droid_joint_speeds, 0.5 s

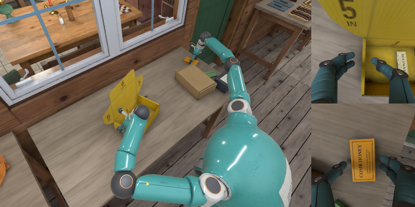R joints 94 93 -61 40 -76 81 -120, 552 -692 28, 23 0 -97, 1 -100 0, 78, tips 0 -48 145, 12 47 147, -12 47 146. L joints 132 66 -79 110 -103 83 -14, 602 123 114, 50 1 -87, 2 -100 0, 39, tips 0 29 146, 12 -27 147, -12 -27 147. Torso joints 270. Base. Camera 204 521 1006, 29 -54 -79, -85 -52 4

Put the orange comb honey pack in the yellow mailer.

[-0.06, 0.00, 0.00, 0.02, 0.03, -0.05, 0.00, 0.38, 0.000, 0.000, 0.000, 0.000, 0.000, 0.000, 0.000, 0.000, 0.000, 0.00, 0.00, 0.00, 0.00, 0.00, 0.00, 0.00, 0.69, 0.000, 0.000, 0.000, 0.000, 0.000, 0.000, 0.000, 0.000, 0.000, 0.000, 0.000, 0.000, 0.000]
